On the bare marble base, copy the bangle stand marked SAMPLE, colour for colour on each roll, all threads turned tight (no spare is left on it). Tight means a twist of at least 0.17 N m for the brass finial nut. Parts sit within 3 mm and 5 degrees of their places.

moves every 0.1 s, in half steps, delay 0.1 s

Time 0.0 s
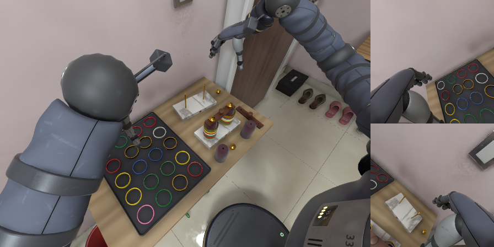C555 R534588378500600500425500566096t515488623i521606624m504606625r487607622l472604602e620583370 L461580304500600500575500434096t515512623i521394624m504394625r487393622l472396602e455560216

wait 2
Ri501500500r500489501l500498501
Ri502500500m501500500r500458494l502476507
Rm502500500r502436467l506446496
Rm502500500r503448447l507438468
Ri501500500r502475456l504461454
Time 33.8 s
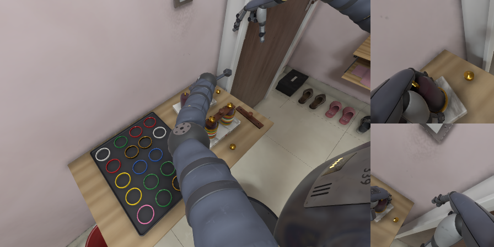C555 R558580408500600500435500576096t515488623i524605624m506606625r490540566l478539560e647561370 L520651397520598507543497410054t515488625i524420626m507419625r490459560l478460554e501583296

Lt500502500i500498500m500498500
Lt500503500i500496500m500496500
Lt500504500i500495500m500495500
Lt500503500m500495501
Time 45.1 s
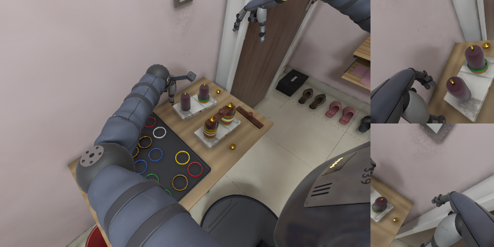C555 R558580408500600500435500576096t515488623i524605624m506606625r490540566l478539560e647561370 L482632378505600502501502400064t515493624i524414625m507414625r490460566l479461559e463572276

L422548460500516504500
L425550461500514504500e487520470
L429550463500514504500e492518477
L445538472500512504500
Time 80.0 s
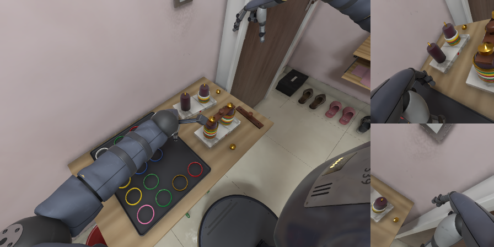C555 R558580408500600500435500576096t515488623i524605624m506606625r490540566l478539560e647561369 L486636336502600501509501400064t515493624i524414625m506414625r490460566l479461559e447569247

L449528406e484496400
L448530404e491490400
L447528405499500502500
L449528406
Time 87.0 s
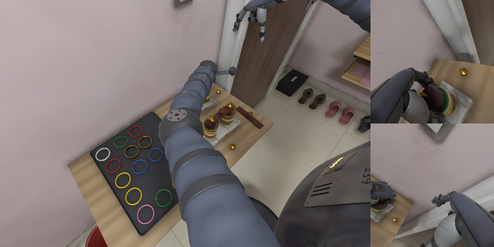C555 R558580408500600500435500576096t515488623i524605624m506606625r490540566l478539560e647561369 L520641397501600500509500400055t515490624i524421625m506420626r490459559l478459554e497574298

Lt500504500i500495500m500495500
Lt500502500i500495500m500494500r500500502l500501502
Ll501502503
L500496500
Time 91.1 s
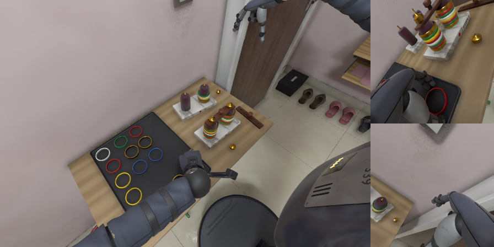C555 R558580408500600500435500576096t515488623i524605624m506606625r490540566l478539560e647561369 L506657308500600501510501400064t515493624i524414625m506413626r490460566l479461559e449583233

Lt501496500i500505500m500504500
Lt501488500i500512500m500512500
Li500512500
Lt500488500i500512500m500512500
Lt501498500i499501500m500499500
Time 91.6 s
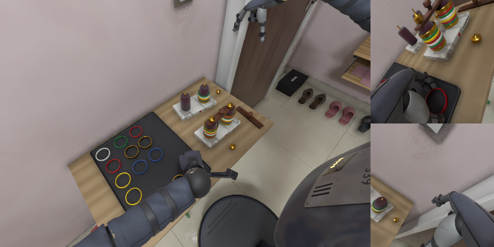C555 R558580408500600500435500576096t515488623i524605624m506606625r490540566l478539560e647561369 L507656308500600501510501400053t514490625i525423626m506422626r490460566l479461559e449583233

Lt501494500i499501500m500500499r500499498l500500498
L498500499i499501499r500500497
L498482499t501492499i499504499m500502499l500500497e493484506
L500458504r500500497
L503438519r500500497l501499498
L507428535l501499498
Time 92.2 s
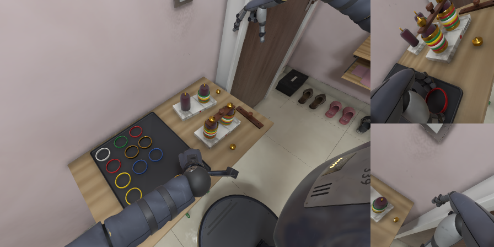C555 R558580408500600500435500576096t515488623i524605624m506606625r490540566l478539560e647561370 L506652308500600501510501400053t515489624i524422625m506420625r491460563l479461557e448581234

L508422551r499499498l500499498
L511418561e499452563
L510418568
L511420570
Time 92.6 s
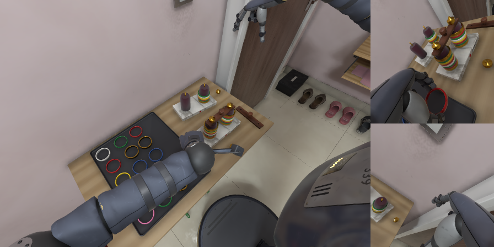C555 R558580408500600500435500576096t515488623i524605624m506606625r490540566l478539560e647561369 L508636318500600501510501400053t515489624i524422625m506421625r490459560l478459554e447572244

L513430577
L513440586
L514452593e529468574
L515464598e536470574
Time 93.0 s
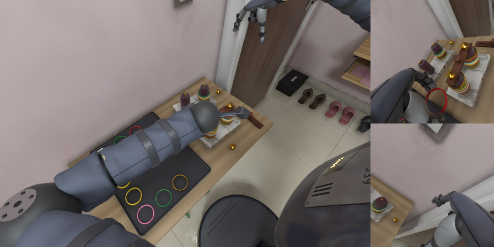C555 R558580408500600500435500576096t515488623i524605624m506606625r490540566l478539560e647561369 L511620336500600501510501400053t515489624i524422625m506421625r490459560l478459554e450564259

L516476600500500500500
L517488603
L516496605
L514504604t499494500
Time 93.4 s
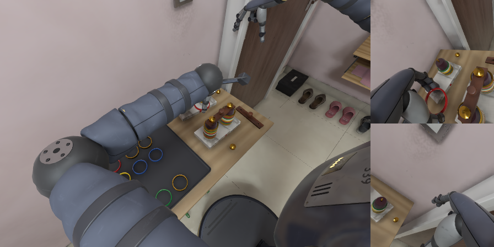C555 R558580408500600500435500576096t515488623i524605624m506606625r490540566l478539560e647561370 L514614358500600500510500400053t515489624i524422625m506421625r490459560l478459554e460559275

L515514602
L515520602502500501500e575506563
L515530598
L513536591502500501500
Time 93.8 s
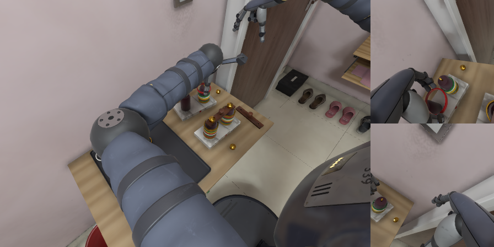C555 R558580408500600500435500576096t515488623i524605624m506606625r490540566l478539560e647561369 L518617381500600500510500400053t514489624i524422625m506421625r490459560l478459554e475561289

L510536568
L504526545t502493500i500504500
L501516522
hold
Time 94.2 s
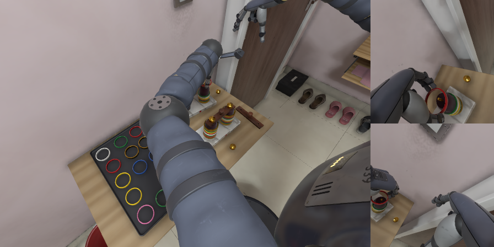C555 R558581409500600500435500576096t515488623i524605624m506606625r490540566l478539560e647561369 L520623396500600499509499400053t514489624i524422625m506421625r490459560l478459554e491564298

hold
hold
hold
hold
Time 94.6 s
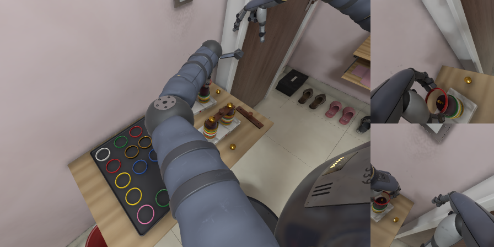C555 R558580408500600500435500576096t515488623i524605624m506606625r490540566l478539560e647561369 L520624397500600500510500400053t515489624i524422626m506421625r490459560l478459554e492565298

L500522500
L500542500
L500554500
L500556500
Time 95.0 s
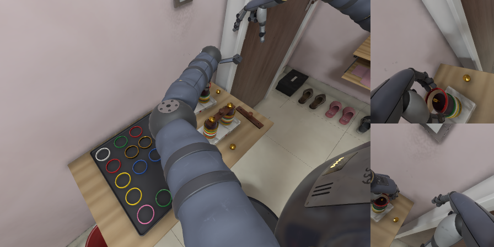C555 R558580408500600500435500576096t515488623i524605624m506606625r490540566l478539560e647561369 L520630397500600500510500400053t515489624i524422626m506421625r490459560l478459554e493568298

L500546500
L500530500
L501514498
L499504497
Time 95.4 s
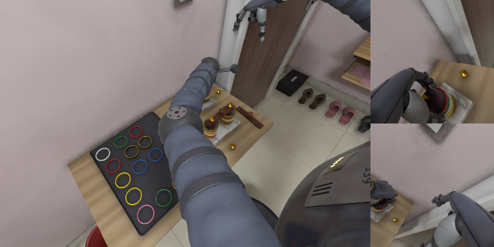C555 R558580408500600500435500576096t515488623i524605624m506606625r490540566l478539560e647561369 L520639397500600500510500400053t515489624i524422626m506421625r490459560l478459554e497573298

hold
Lt499494500
Lt500495500i500504500m500502500
Lt500498500i500501500m500501500
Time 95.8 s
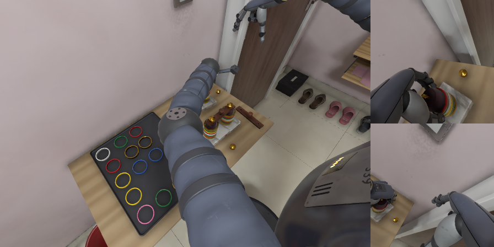C555 R558580408500600500435500576096t515488623i524605624m506606625r490540566l478539560e647561369 L520639397500600500510500400053t514489624i524422626m506421625r490459560l478459554e497573298

Lt501501500i500499500m500499500
Lt501502500i500497500m500498500
Lt500503500i500496500m500496500
Lt500504500i500495500m500495500
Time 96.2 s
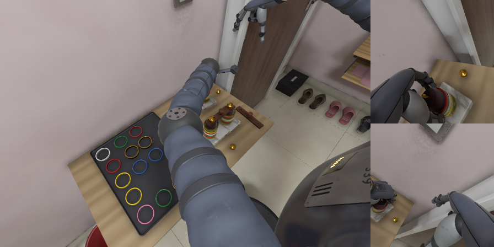C555 R558580408500600500435500576096t515488623i524605624m506606625r490540566l478539560e647561369 L520639397500600500510500400057t515491624i524420626m506419625r490459560l478459554e497573298

Lt500502500i500494500m500495500r500500502l500501502
Lr500499503l501502503
L500496500t500499500i499498500r500500504l501501504
L500474500l501501503
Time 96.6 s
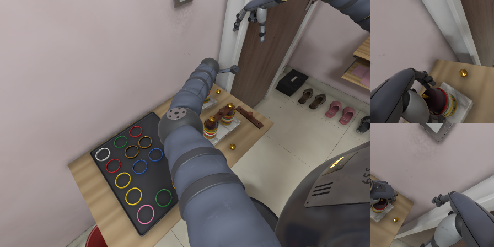C555 R558580408500600500435500576096t515488623i524605624m506606625r490540566l478539560e647561369 L520639397500600500510500400065t515493624i524414626m506414625r490459562l478461557e497573298

L497448497r500500502
L481434483r500500502l500500501
L462436466l500500501
L440454448r500501501
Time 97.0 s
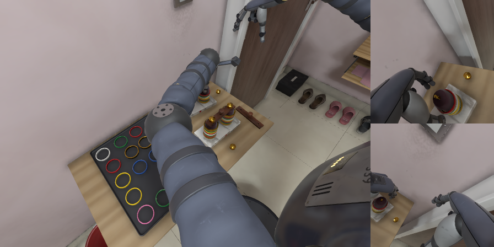C555 R559580408500600500435500576096t515488623i524605624m506606625r490540566l478539560e647561369 L518628395500600501510501400064t515493624i523414626m506414625r490459565l479461559e491569297

L424474435r500501501e404484444
L416486427e405486433
L417492425e415494429
L417502425e424498424
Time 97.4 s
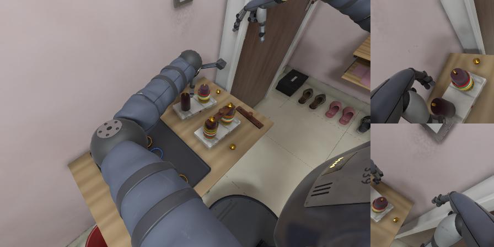C555 R558580408500600500435500576096t515488623i524605624m506606625r490540566l478539560e647561369 L503622383499600501510501400064t515493624i523414626m506414625r490460566l479461560e471565285

L418512428e435502424
L420522428e443504421
L422532429
L423542432
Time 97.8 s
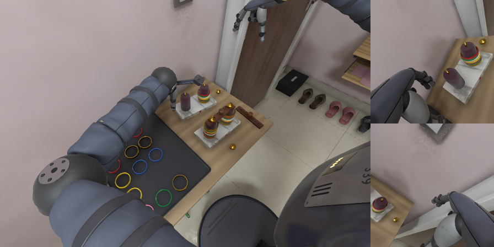C555 R558580408500600500435500576096t515488623i524605624m506606625r490540566l478539560e647561369 L483625365500600501510501400064t515493624i523414626m506414625r490460566l479461560e456565269

L425548435500500500500
L427552436
L429556437e479512437
L432558440e484510441
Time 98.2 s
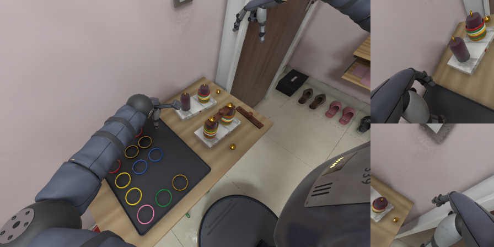C555 R558580408500600500435500576096t515488623i524605624m506606625r490540566l478539560e647561369 L467636351500600501510501400064t515493624i523414626m506414625r490460566l479461560e449569252

L435556444e489512445
L448546454e492508457
L465530470
L483514484
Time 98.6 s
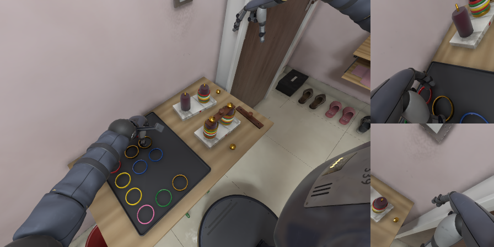C555 R558580408500600500435500576096t515488623i524605624m506606625r490540566l478539560e647561369 L455647340500600501510501400064t515493624i523414626m506414625r490460566l479461560e446572241

hold
hold
hold
hold
hold
